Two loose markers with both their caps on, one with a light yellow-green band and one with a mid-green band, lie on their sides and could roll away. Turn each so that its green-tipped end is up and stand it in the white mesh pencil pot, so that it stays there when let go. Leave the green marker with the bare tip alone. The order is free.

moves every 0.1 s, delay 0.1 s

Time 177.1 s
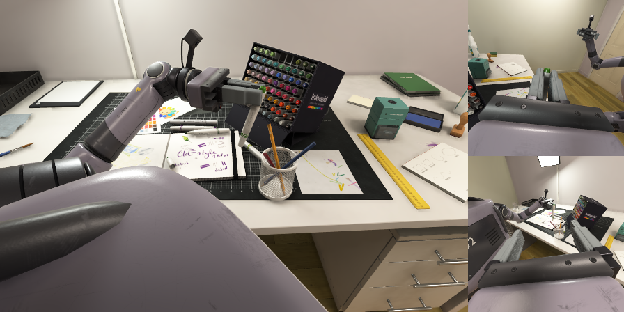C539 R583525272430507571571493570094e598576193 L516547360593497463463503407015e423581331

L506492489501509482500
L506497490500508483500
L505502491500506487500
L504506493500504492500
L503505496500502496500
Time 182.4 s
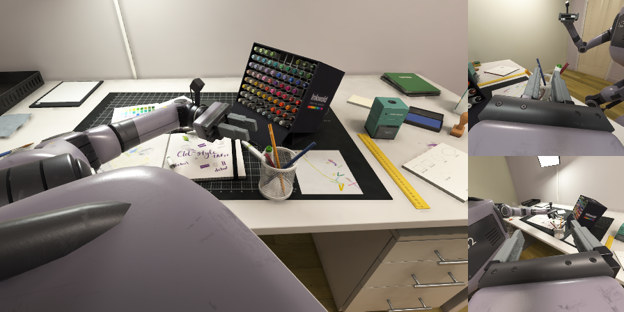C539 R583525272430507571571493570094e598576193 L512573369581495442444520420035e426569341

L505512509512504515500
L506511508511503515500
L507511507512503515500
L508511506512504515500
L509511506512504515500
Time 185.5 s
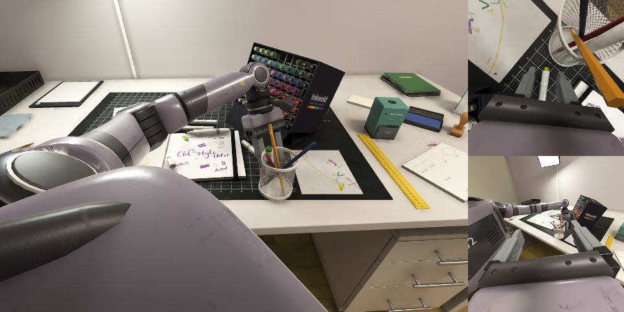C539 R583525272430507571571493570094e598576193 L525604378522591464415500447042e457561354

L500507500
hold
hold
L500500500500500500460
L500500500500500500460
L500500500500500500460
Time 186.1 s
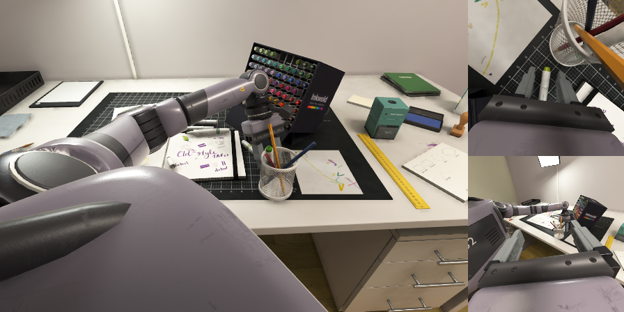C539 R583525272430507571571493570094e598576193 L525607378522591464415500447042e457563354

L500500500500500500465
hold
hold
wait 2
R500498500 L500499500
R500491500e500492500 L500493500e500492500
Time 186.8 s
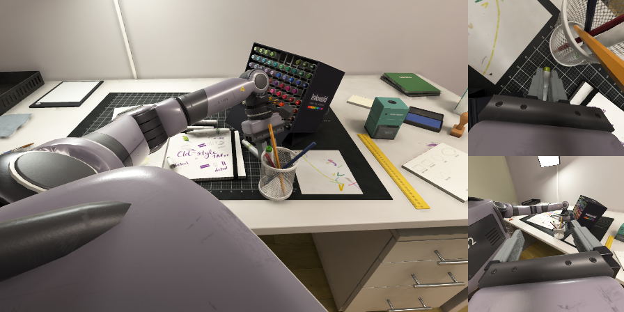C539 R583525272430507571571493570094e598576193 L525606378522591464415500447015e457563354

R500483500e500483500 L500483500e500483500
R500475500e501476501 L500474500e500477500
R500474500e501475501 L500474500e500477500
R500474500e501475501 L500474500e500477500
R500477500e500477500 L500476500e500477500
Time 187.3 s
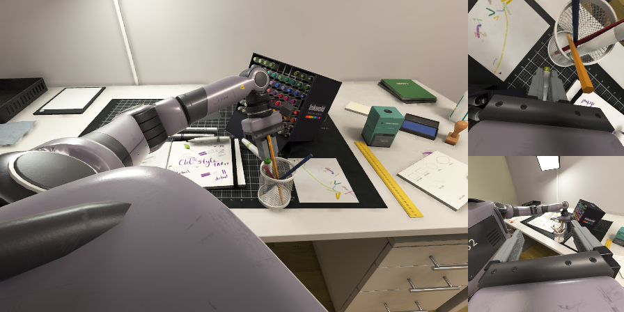C539 R583522270429507570570493572094e599575192 L524604375523591465416500446015e455562350

R500481500e499480499 L500481500e500479500
R500488500e498485498 L501488500e500483499
hold
hold
hold
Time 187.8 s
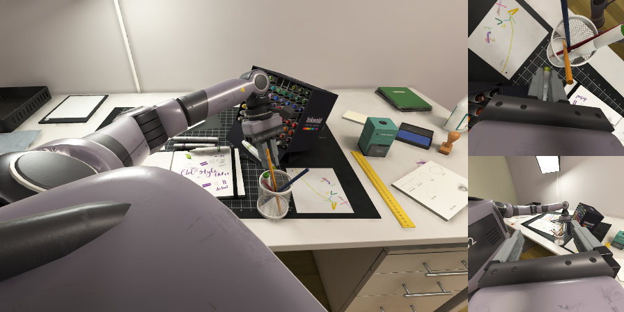C538 R584525270428507569569493572094e601575191 L524606374523591465416500445015e456562348

hold
R500499500
hold
hold
L505496503501499497500
L510492506502499494500
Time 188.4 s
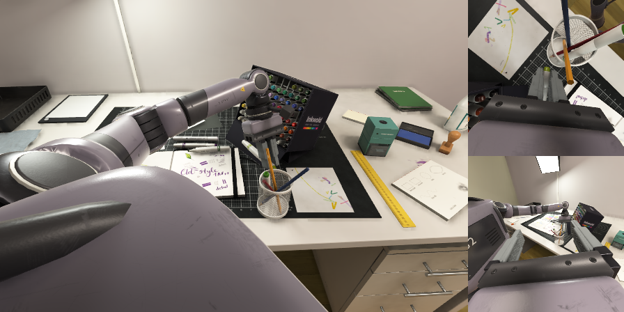C538 R582525266429507570570493571094e598576188 L524607372523591465416500447015e456563347

L515487507504498489500
L518485506506497484500
L519482502507496482500
L518480498507495481500
L516479493507495481500
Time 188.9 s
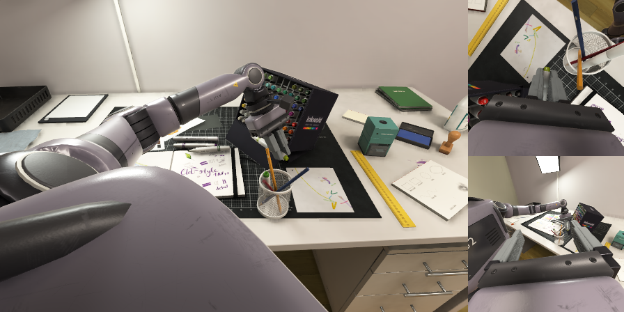C538 R582525266429507570570493571094e598576188 L533599374546585475421526444015e452563347

L514478490506495481500
L512479487505494481500
L510479485505494481500
L508480484504494481500
L507481485504493481500
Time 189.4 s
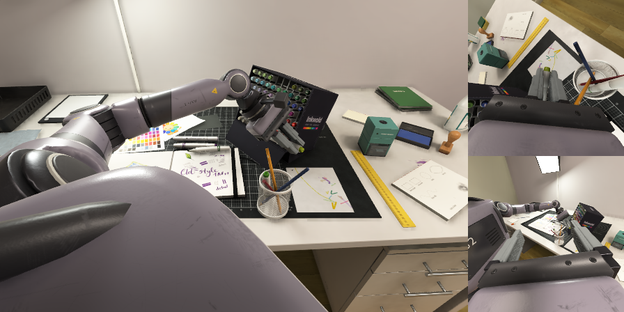C538 R582525266429507570570493571094e598576188 L540589369574567490441556442015e437560343

L507482487503492481500
L506481488503492482500
L506481489503492482500
L506483490503492482500
L504488494502493486500
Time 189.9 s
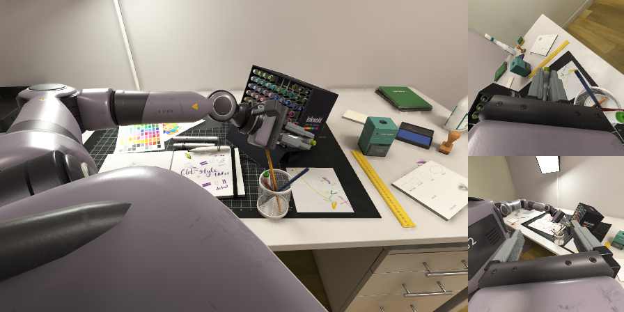C538 R582525266429507570570493571094e598576188 L543579362592540504470575440015e425549340

L503492496501495491500
L503492495500498493500e501491501
Re500501500 L503493496501498494500e501493501
Re500501500 L502495499501496495500e501495501
L502495499501495495500e501498502
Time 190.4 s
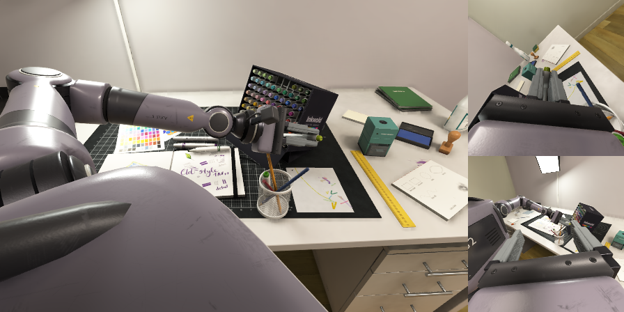C538 R582525266429507570570493571094e598576188 L545575359596525511486579441015e423543340

L503491498501493491500e502503500
L503488495501491487500e502509500
L503485494501490483500e502519499
L503484494501489483500e504525499
L503485495500488483500e507530499
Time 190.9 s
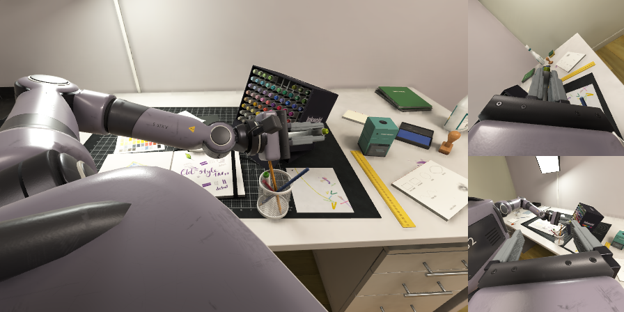C538 R582525266429507570570493571094e598576188 L546569357597504526512581442015e424546340

L503485495500487484500e509535498
L501487496500487484500
L500489496500487485500
L498491496499486485500
L497492496499486485500
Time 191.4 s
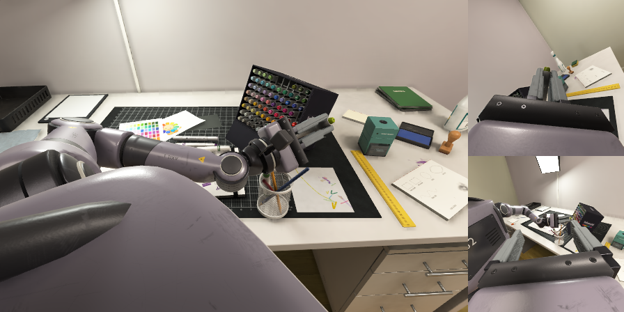C538 R582525266429507570570493571094e598576188 L547563354585477547547572449015e429564339

L495494496499486486500
L493496497498485486500
L492498497498484486500
L491499496498484487500
L491499496498485487500
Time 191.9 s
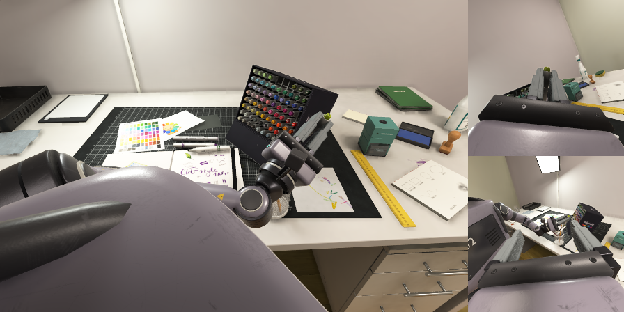C538 R582525266429507570570493571094e598576188 L544560352562460568575556464015e439586330

L490501496497484487500
L490502496497484488500
L490502496497484489500
L491503496497484489500
L491504496496483489500
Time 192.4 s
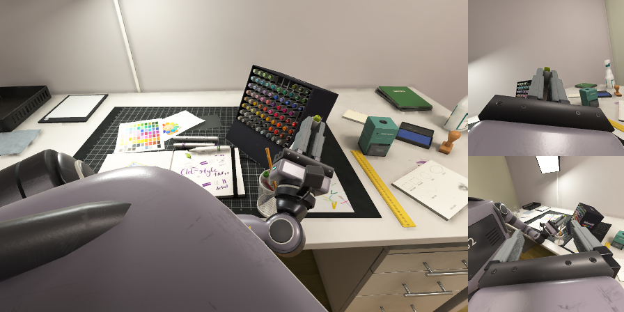C538 R582525266429507570570493571094e598576188 L539561350531453583592536486015e452600318

L491504496496483489500
L491504496496484490500
L493504496496487492500
L495504496497491495500
L497503498499495497500
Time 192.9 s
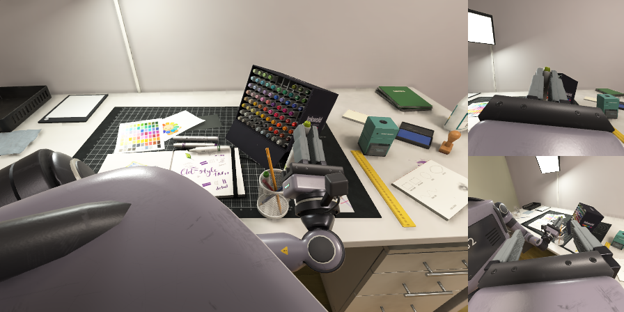C538 R582525266429507570570493571094e598576188 L535563347499456590598519511015e466607307

hold
hold
hold
L498504501
L497509501500500501500
L496516501
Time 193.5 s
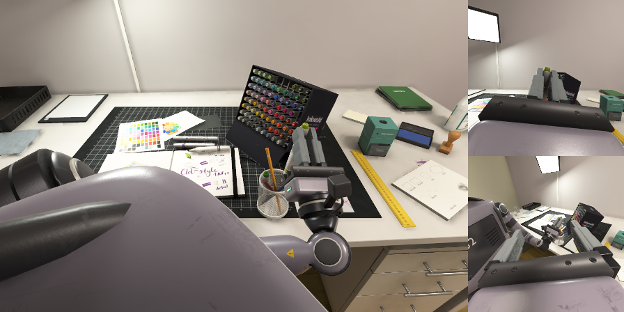C538 R582525266429507570570493571094e598576188 L534564347496456590598517513015e468608306

L496523500
L495530500e489500498
L494533500
L494533500
L495532500
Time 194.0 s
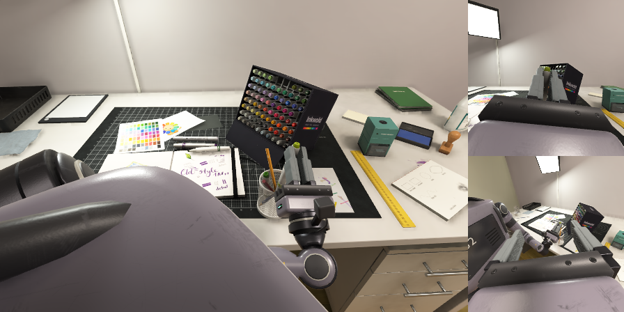C538 R582525266429507570570493571094e598576188 L532577347496456590597518513015e463608305

L496528500
L496523500
L497516500
L498511500
L499506500
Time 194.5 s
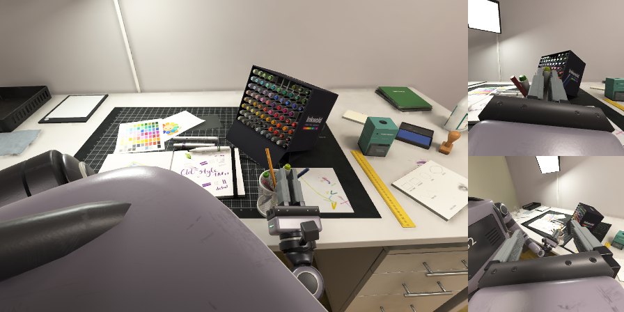C538 R582525266429507570570493571094e598576188 L529590347496456590597518513015e460609302

hold
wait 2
L500499500500500500510
hold
hold
L500500500
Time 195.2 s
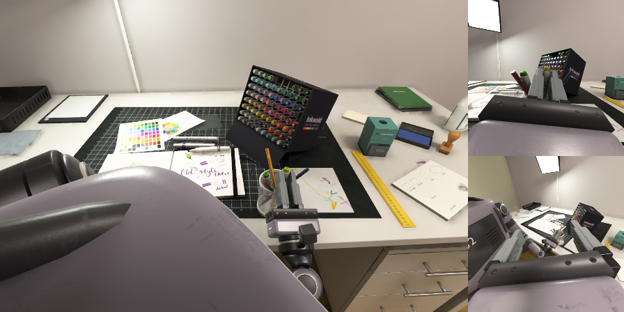C538 R582525266429507570570493571094e598576188 L529591347496456590597518513015e460609302

hold
hold
L500500498
L501501495
L501502490
L502503484
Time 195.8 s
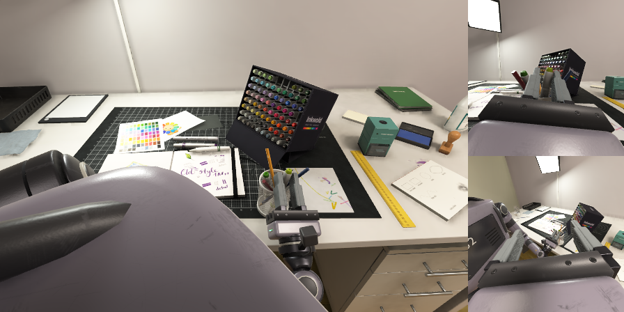C538 R582525266429507570570493571094e598576188 L529592346496456590597518513025e460609301

L502502479500500500530
L502500474e504506480
L502493474e503506477
L502483478
L502478483
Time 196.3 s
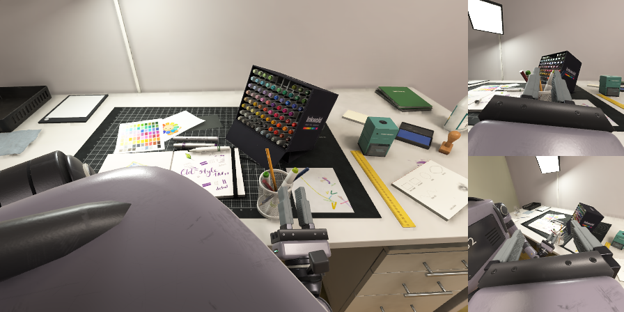C538 R582525266429507570570493571094e598576188 L530590334497456590598518513042e461612294

L501479486
L501483488500499500500
L501489492
L501494495
L500497498
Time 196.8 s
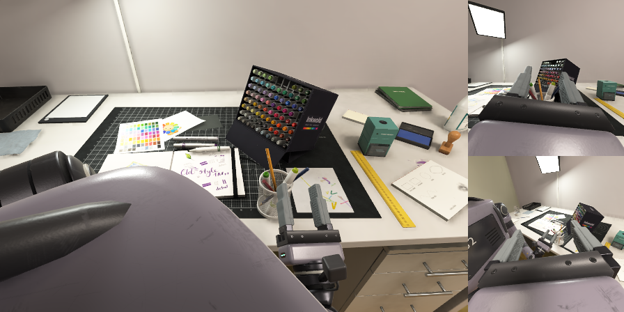C538 R582525266429507570570493571094e598576188 L531582328496456590597518513055e463613290

hold
hold
hold
hold
hold
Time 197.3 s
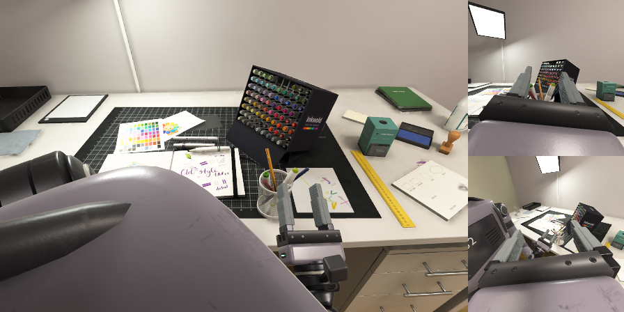C538 R582525266429507570570493571094e598576188 L531581327496456590597518513055e463613290

hold
hold
hold
hold
hold
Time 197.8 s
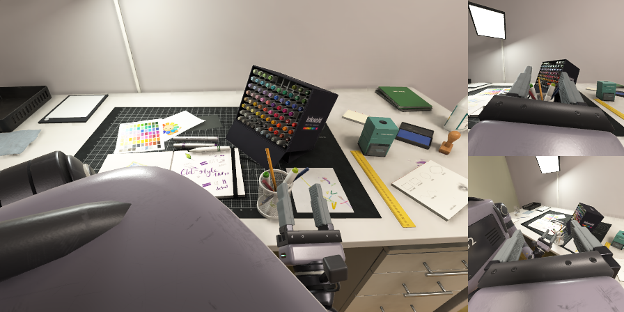C538 R582525266429507570570493571094e598576188 L531581327496456590597518513055e463613290

done
